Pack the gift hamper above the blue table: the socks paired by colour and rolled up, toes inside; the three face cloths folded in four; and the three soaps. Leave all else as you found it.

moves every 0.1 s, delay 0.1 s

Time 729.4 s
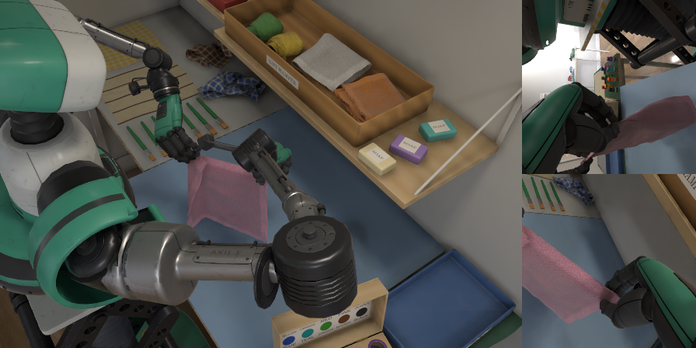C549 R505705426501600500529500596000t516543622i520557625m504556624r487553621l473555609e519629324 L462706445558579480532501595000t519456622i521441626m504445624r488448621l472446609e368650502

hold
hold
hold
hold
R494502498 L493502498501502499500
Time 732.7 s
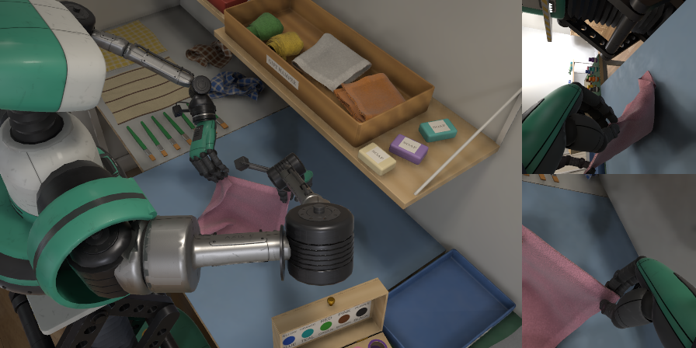C549 R519738439497600495528505596000t516543622i520557625m504556624r487553621l473555609e523646346 L478738459554579470543505590000t519456622i521441626m504446624r488448621l472446609e392662503

R507514513 L506514513500497500500e503513497
R507514514 L506514513500497500500e502513497
R506514514 L506514513499498500500e503514496
R507514513499500500500 L506513514499498500500e503516495
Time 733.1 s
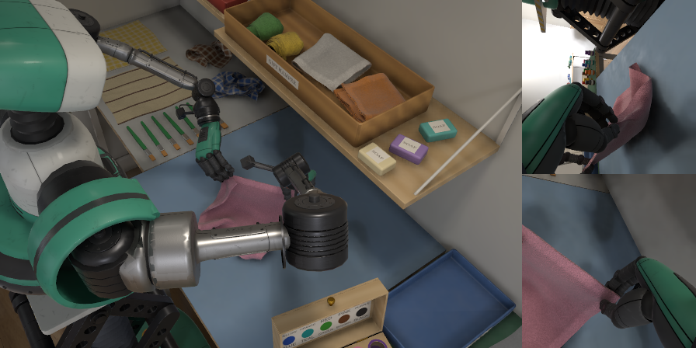C549 R522745445497600494528507596000t516543622i520557625m504556624r487553621l473555609e522650353 L480745465555579472539506592000t519456622i521441626m504446624r488448621l472446609e394668502

R507513514 L506514514499497501500e504516495
R507513514499500501500 L506514514e505514495
R507513514 L507513513499498501500e506513494
R507513514499500500500 L507513514499497501500e507513494
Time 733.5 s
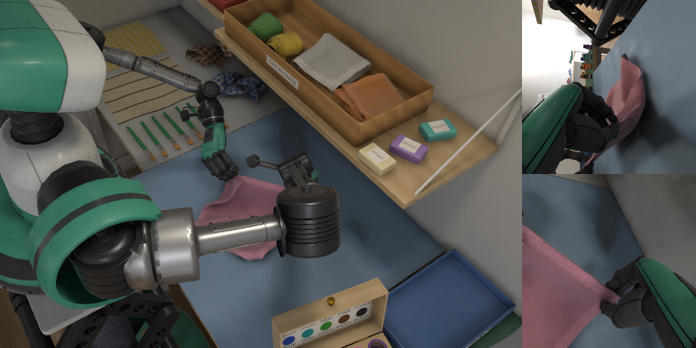C549 R525751451496600492528508596000t516543622i520557625m504556624r487553621l473555609e520654361 L483750470555579472536508593000t519456622i521441626m504445624r488448621l472446609e397674499

R507513514499500500500 L507514514499497501500e508513493
R506514514498501501500 L506514514499498501500e509513492
R507513514 L507513514499498501500e510513491
R507514514498500500500 L507514513499498501500e511514490
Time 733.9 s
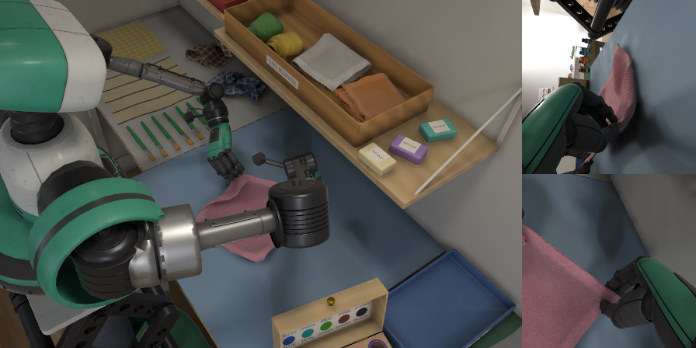C549 R527756457495599490529511595000t516543622i520557625m504556624r487553621l473555609e516660369 L486756476555579472533511594000t519456622i521441626m504445624r488448621l472446609e401680496

R507514514 L506514513499498501500e513512491
R505510512499500500500 L505511511499498501500e512507493
R504508507499500500500e492517506 L503508507
R503504504e495511502 L502504503500499500500
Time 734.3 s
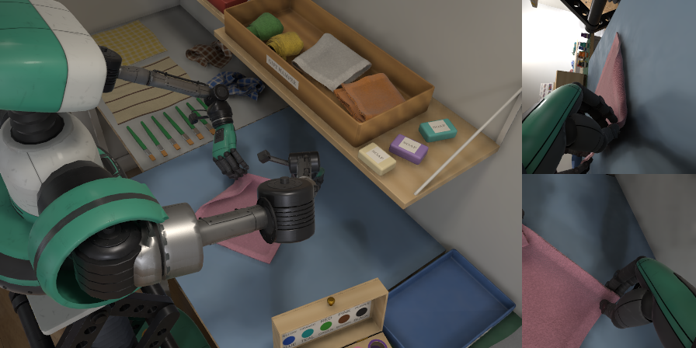C549 R529761462494599488529513595000t516543622i520557625m504556624r487553621l473555609e513666373 L488761481554579472530513594000t519456622i521441626m504445624r488448621l472446609e405683493

R501501501500500500500
R500499500
hold
L500499501
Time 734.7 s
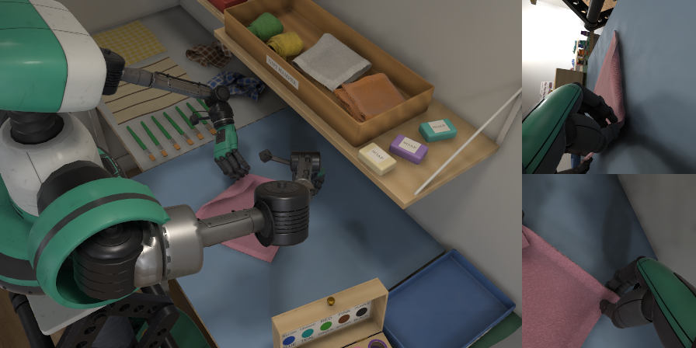C549 R530763463494599487529514595000t516543622i520557625m504556624r487553621l473555609e512668374 L488762482555579472529513595000t519456622i521441626m504445624r488448621l472446609e406684493

hold
Lt498493497i499509497r500499500l500499500
Lt497503500i500504498m500498500r499495500l500494500
Lt497510502i500500499m500495501r500492500l500494500
Lt497510502i500499500m500494501r500493500l500493500
Lt498508502
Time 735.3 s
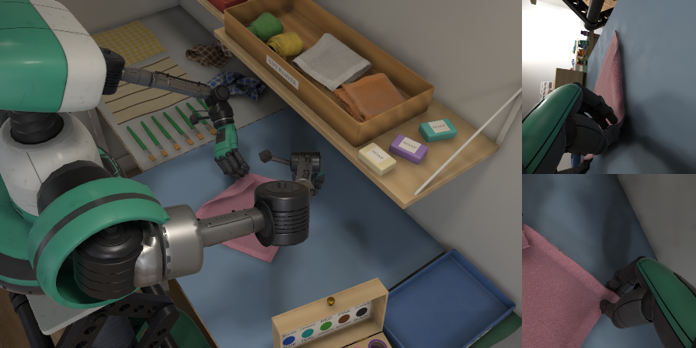C549 R530763463494599487529514595000t516543622i520557625m504556624r487553621l473555609e512668374 L489762482555579472529513595003t517460623i521442625m504443625r487443621l472442609e406684493

Lt499505500i500497500m500497500r500497500l500496500
Lt499504500i500496500m500496500r500496500l500495500
L500499500t500503500
hold
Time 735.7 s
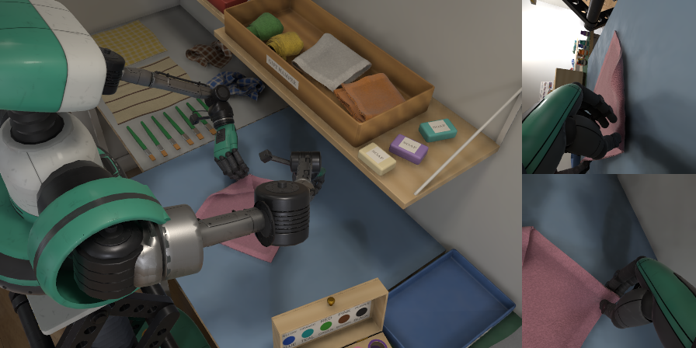C549 R530763463494599488529514595000t516543622i520557625m504556624r487553621l473555609e512668374 L488762482554579472529513595017t515469624i521437625m504437625r488437621l472435609e406684493

Lt500502500i500498500m500498500r500498500l500498500
L500499500500499500500t500504500i500496500m500496500r500496500l500496500
L499497500500498501500t500502500i500498500m500498500r500498500l500498500
L497492500500496503500t500504500i500497500m500497500r500496500l500497500
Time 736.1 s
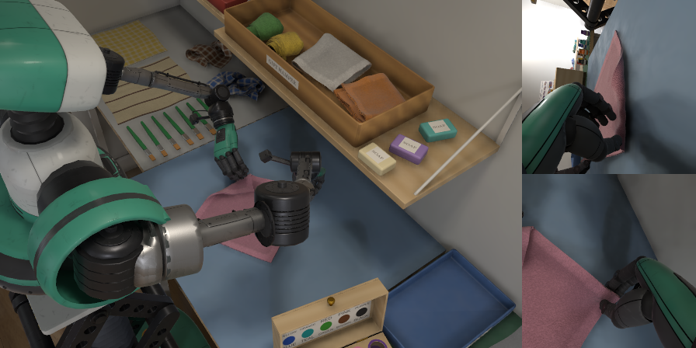C549 R530763463494599487529514595000t516543622i520557625m504556624r487553621l473555609e512668374 L488762482554579473528513595025t515473625i521433625m504433625r488433621l472431609e406684493

L496486501500493505500t500502500r500498500
L495484501500491506500t500504500i500497500m500497500r500497500l500497500
L495485501500490506500t500502500
L498488500500488507500i500499500m500499500
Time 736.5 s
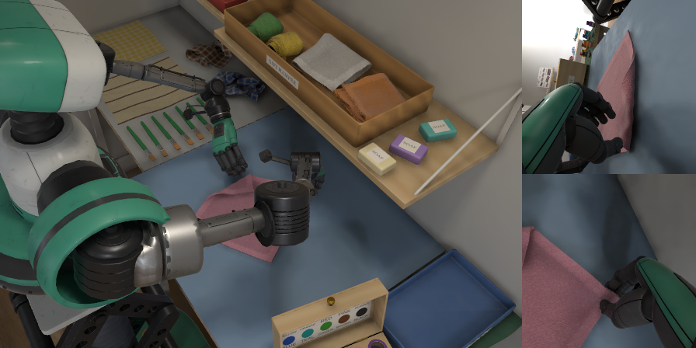C549 R530762463494599488529514595000t516543622i520557625m504556624r487553621l473555609e512668374 L486756483551584479515515598031t515476624i521430625m504430625r488430621l472428609e399680497

L501492499500487508500t500499500i500501500m500501500r500501500l500501500
L503495497501486509500i500501500r500501500l500501500
L503495497501486509500m501500500r500501500
L504495497500486508500m500501500
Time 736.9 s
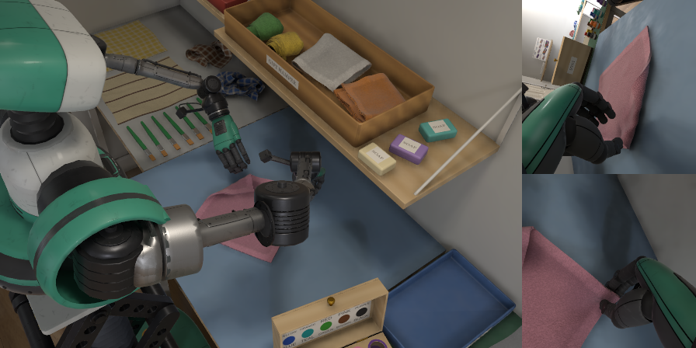C549 R530763463494599487529514595000t516543622i520557625m504556624r487553621l473555609e512668374 L487754482542590490494514599029t515475624i521431625m504431625r488431621l472429609e395676499

L504496497500486508500t500499500m501500500r500501500l500501500e499490504
L504497496501486509500t501495499i500503500m500501500
L505497496501486509500t500499500i500501500r500501500l500502500
L505498497500486509500t500496499i500502499m500501499r500501500
